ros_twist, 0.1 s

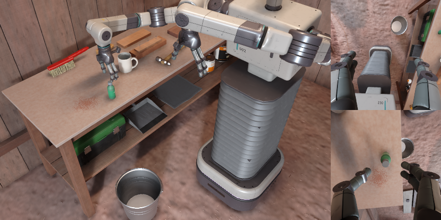R 557 -540 933, 0 0 -100, 9 100 0, 67, tips 0 -42 146, 12 42 147, -12 42 147. L 482 -90 1180, 0 0 -100, 0 -100 0, 126, tips 0 75 145, 12 -74 147, -12 -74 147. Camera 1249 545 1890, -51 -51 -69, -70 71 -1

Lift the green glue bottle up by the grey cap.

right_twist: {linear: {x: -0.001, y: -0.007, z: -0.045}, angular: {x: 0.00, y: 0.00, z: 0.00}}
right_gripper: {position: 0.058}
right_thumb: {thumb_x: 0.000, thumb_y: 0.018, thumb_z: 0.000}
right_index: {index_x: 0.000, index_y: -0.012, index_z: 0.000}
right_middle: {middle_x: 0.000, middle_y: -0.012, middle_z: 0.000}
left_twist: {linear: {x: 0.000, y: 0.000, z: 0.000}, angular: {x: 0.00, y: 0.00, z: 0.00}}
left_gripper: {position: 0.126}
left_thumb: {thumb_x: 0.000, thumb_y: 0.000, thumb_z: 0.000}
left_index: {index_x: 0.000, index_y: 0.000, index_z: 0.000}
left_middle: {middle_x: 0.000, middle_y: 0.000, middle_z: 0.000}
